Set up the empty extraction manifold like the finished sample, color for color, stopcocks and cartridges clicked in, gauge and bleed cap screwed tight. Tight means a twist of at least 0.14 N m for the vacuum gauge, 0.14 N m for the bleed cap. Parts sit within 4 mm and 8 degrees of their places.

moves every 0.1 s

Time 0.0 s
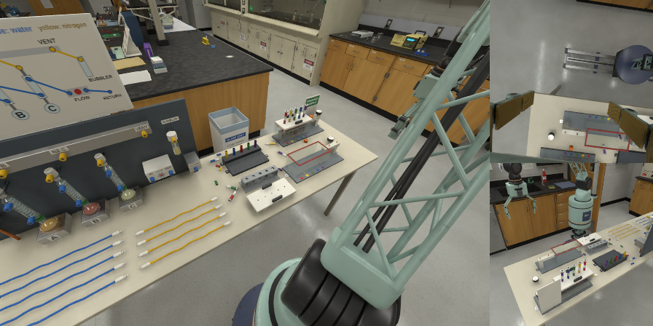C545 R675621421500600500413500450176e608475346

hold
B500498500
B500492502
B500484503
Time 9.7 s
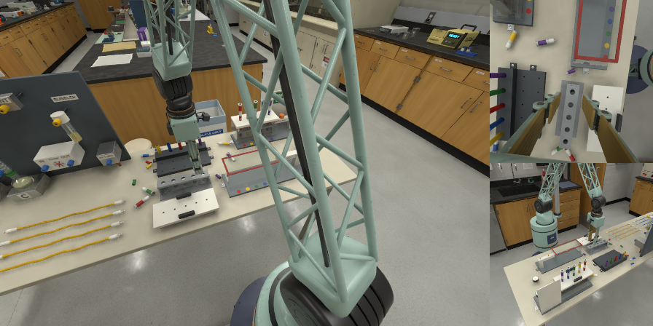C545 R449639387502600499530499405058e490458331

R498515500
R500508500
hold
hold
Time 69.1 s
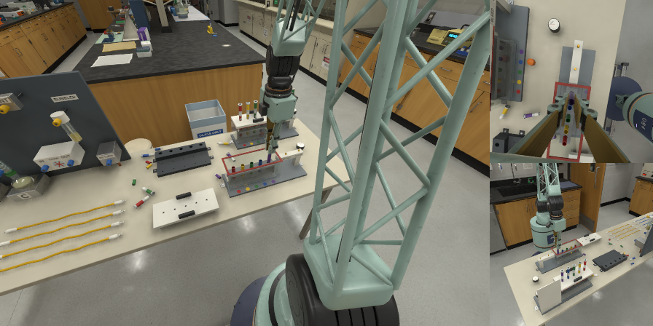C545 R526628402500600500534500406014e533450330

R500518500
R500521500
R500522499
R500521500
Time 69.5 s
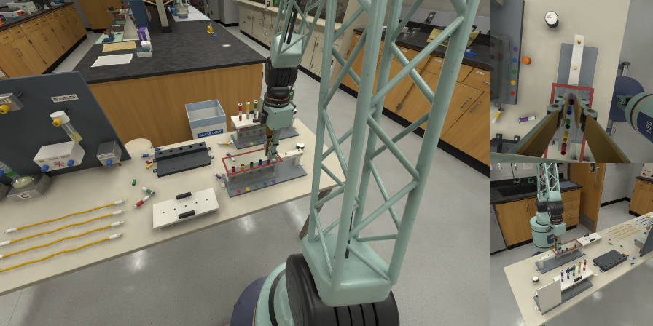C545 R526636402500600500534500406014e532453339

R500517501
R500512500
R500508500
R500503499
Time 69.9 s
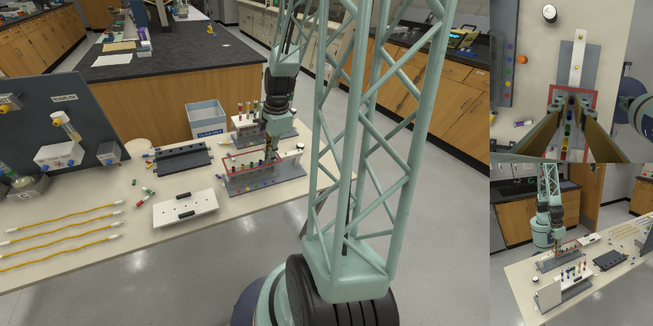C545 R526643402500600500533500406014e532456344

R500501500
hold
hold
R500500500500500500511
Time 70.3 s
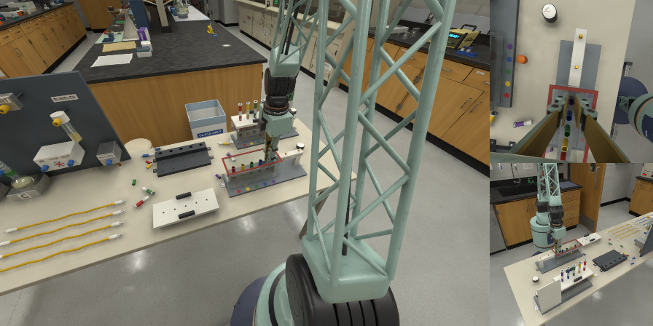C545 R526643402500600500533500406014e532456344

hold
hold
hold
hold
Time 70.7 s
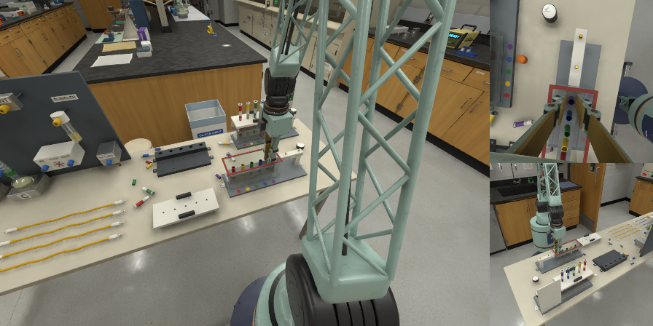C545 R526643402500600500534500406025e532456344

hold
hold
hold
R500488500
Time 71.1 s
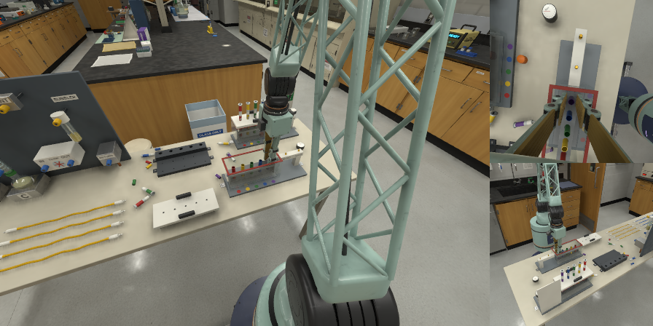C545 R526643402500600500534500406025e532456344

R499474499
R496460497
R490455494500500500540
R476457485499499500540
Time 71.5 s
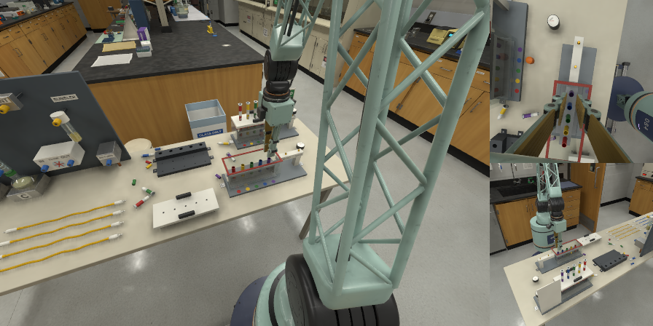C545 R524628401500600501533501406025e532449329

R461466477499499500540
R452478472499500500540
R449486469499500500540
R447493469498500501540
